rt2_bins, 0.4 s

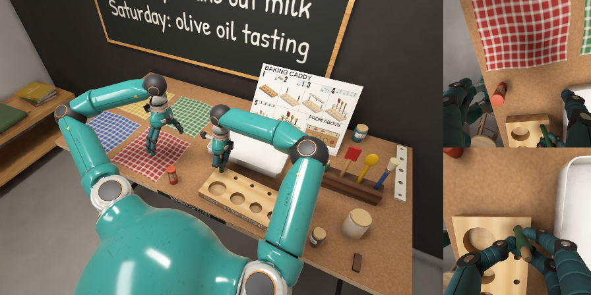R 457 89 83, 2 1 -100, 100 6 2, 0, tips 0 -8 142, 12 16 148, -12 -2 141. L 398 291 155, -1 0 -100, 99 -17 -1, 126, tips 0 75 145, 12 -74 147, -12 -74 147. Base. Camera -102 -241 828, 61 35 -71, 50 -86 0

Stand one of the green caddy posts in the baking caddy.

0 128 128 130 128 128 128 242 128 116 132 128 146 133 128 133 129 128 128 128 128 128 128 0 128 128 128 128 128 128 128 128 128 128 128 128
